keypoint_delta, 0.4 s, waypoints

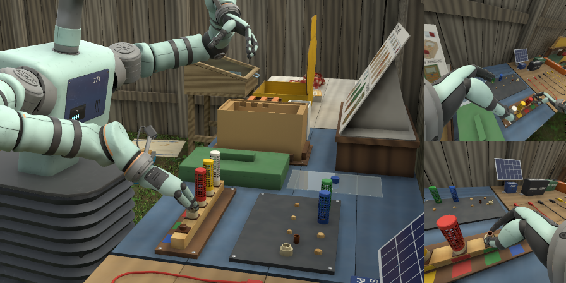R -43 439 1022, 52 77 38, 60 0 -80, 8, tips 13 23 105, 14 51 105, 5 37 60. L 44 165 1340, -37 62 -69, -92 -13 38, 81, tips 13 10 103, 18 -89 104, 3 -89 105. Base. Camera 1351, 0 29 96, 100 0 0

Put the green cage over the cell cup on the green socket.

R500498500498501504504501497t500498500i499506500m500500502 L500500500 B500500500
